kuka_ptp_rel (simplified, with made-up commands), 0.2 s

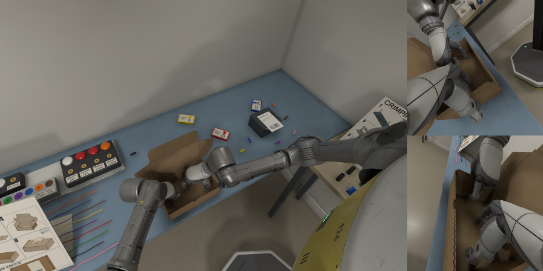R joints 23 27 -56 106 20 -64 25, 522 -44 18, -5 -4 -100, 76 65 -7, 41, tips 12 10 131, 16 88 132, 7 47 80, -11 44 71. L joints 41 36 -60 95 74 -63 -52, 562 92 27, 10 11 -99, 25 96 13, 19, tips 16 -29 121, 18 -77 126, 7 -52 69, -11 -47 59. Torso joints 892. Base. Camera 224 261 927, 40 -46 -79, -74 -67 2

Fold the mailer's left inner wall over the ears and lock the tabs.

R: GRIP(40.3)
R: SET_index({index_x -0.1, index_y 2.4, index_z 0.3})
L: PTP_REL {A1 0.17, A2 0.31, A3 0.33, A4 0.64, A5 0.73, A6 -0.36, A7 -0.15}
L: GRIP(4.7)
L: SET_thumb({thumb_x -0.8, thumb_y 9.2, thumb_z 2.1})
L: SET_index({index_x -1.2, index_y -11.0, index_z 5.7})
L: SET_middle({middle_x 0.0, middle_y -1.3, middle_z -0.2})
